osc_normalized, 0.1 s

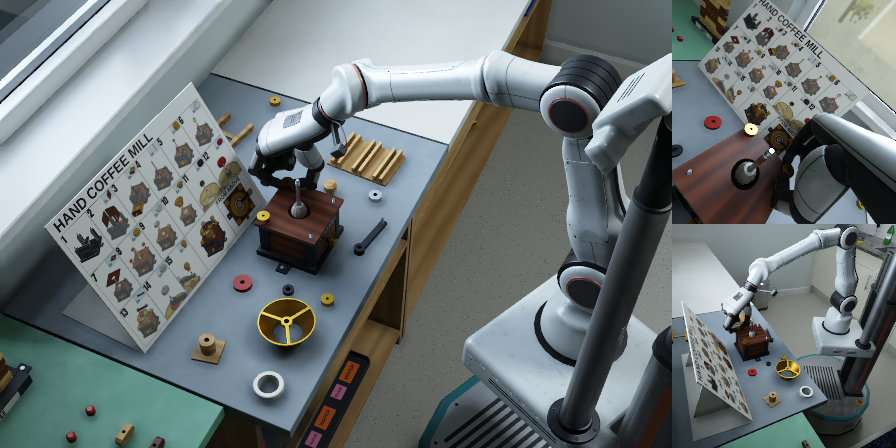R 608 266 90, 0 0 -100, 75 66 0, 4, tips 25 49 153, 25 84 155, 9 64 89, -14 61 79, -31 59 72. Base. Camera -442 979 1389, 52 -42 -74, -63 -78 -1

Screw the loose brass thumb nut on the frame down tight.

[-0.001, 0.000, 0.007, -0.001, 0.000, -0.096, 1.00, 0.000, 0.000, 0.000, 0.000, 0.000, 0.000, 0.000, 0.000, 0.000, 0.000, 0.000, 0.000, 0.000, 0.000, 0.000, 0.000, 0.000, 0.000]
